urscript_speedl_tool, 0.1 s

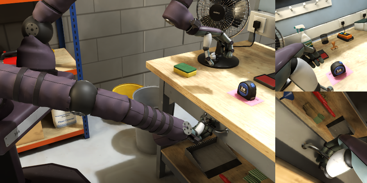R 300 644 933, 75 -32 57, 24 95 21, 0, tips 15 56 129, 22 52 134, 5 45 128, -13 79 136, -26 53 115. L 320 415 1016, 36 89 -27, -90 26 -36, 66, tips 15 -1 140, 21 -82 140, 4 -82 141, -12 -83 136, -27 -85 121. Camera 722, 0 48 88, 100 0 0

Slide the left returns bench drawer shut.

speedl(in_tool([0.001, -0.001, -0.052, 0.00, 0.00, 0.00]), a=5) # right
rq_move(90) # right
set_thumb([0.006, -0.031, -0.006]) # right
set_index([0.000, 0.000, 0.000]) # right
set_middle([-0.005, 0.041, 0.005]) # right
set_ring([0.000, 0.000, 0.000]) # right
set_little([0.014, 0.012, -0.004]) # right
speedl(in_tool([0.000, -0.001, 0.000, 0.00, 0.00, 0.00]), a=5) # left
rq_move(107) # left
set_thumb([0.000, 0.000, 0.000]) # left
set_index([0.000, 0.000, 0.000]) # left
set_middle([0.000, 0.000, 0.000]) # left
set_ring([0.000, 0.000, 0.000]) # left
set_little([0.000, 0.000, 0.000]) # left
